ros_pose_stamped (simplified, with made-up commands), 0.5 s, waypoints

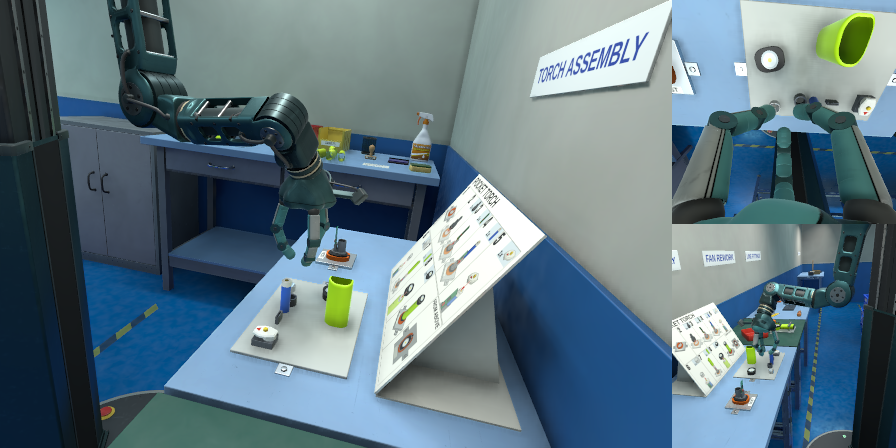R 362 -174 97, 1 1 -100, -83 -55 -1, 26, tips 0 -21 152, 19 11 153, -19 11 153. Base. Camera 197 -768 361, 34 89 -31, 94 -32 11
pose: {position: {x: 0.3624, y: -0.1737, z: 0.0968}, orientation: {x: -0.880, y: 0.474, z: -0.002, w: 0.005}}
gripper: {position: 0.0259}
thumb: {thumb_x: 0.0000, thumb_y: -0.0207, thumb_z: 0.1521}
index: {index_x: 0.0188, index_y: 0.0108, index_z: 0.1530}
middle: {middle_x: -0.0185, middle_y: 0.0107, middle_z: 0.1529}
base: {forward: 0.0000, left: 0.0000, turn_left: 0.000}

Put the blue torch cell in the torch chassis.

pose: {position: {x: 0.3255, y: -0.2179, z: 0.0874}, orientation: {x: -0.886, y: 0.463, z: 0.001, w: 0.000}}
gripper: {position: 0.0261}
thumb: {thumb_x: 0.0000, thumb_y: -0.0215, thumb_z: 0.1521}
index: {index_x: 0.0186, index_y: 0.0108, index_z: 0.1531}
middle: {middle_x: -0.0185, middle_y: 0.0105, middle_z: 0.1530}
